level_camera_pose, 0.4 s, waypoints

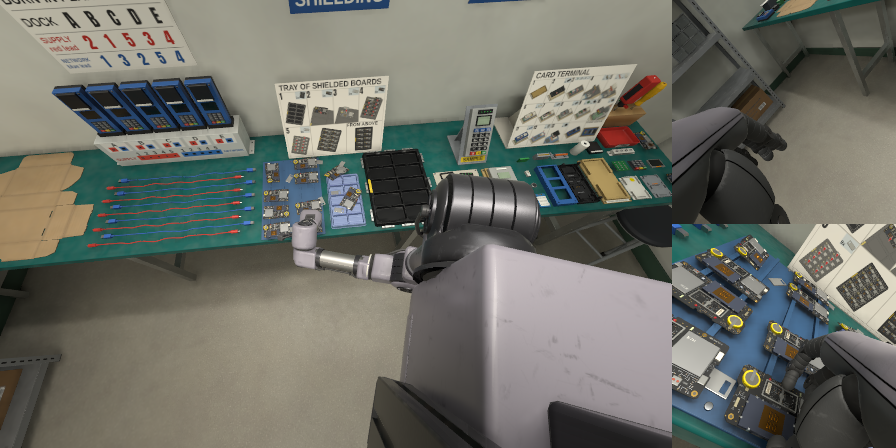R -106 863 370, 1 100 0, 1 0 100, 25, tips 16 19 108, 24 76 109, 5 43 71, -11 40 63, -27 38 57. L -222 706 -375, 0 100 0, 97 0 -24, 96, tips 15 12 123, 26 -105 124, 5 -106 125, -16 -106 122, -40 -102 103. Base. Head -76 66. Camera 872, 0 91 41, 100 0 0
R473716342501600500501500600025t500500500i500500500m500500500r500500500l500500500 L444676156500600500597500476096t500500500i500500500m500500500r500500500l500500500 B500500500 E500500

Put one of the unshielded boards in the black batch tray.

R473710343501600500501500600010t501504499i500496499m500500496r500500495l500500498
